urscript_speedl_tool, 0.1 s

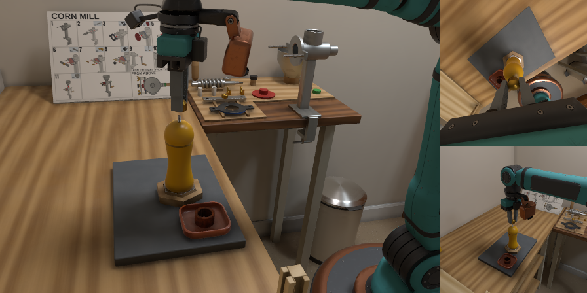R -62 237 640, 0 100 0, 14 0 99, 24. Camera 454, 2 45 89, 100 -4 0

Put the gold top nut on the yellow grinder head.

speedl(in_tool([-0.002, -0.004, 0.042, 0.00, 0.00, 0.00]), a=5)
rq_move(223)
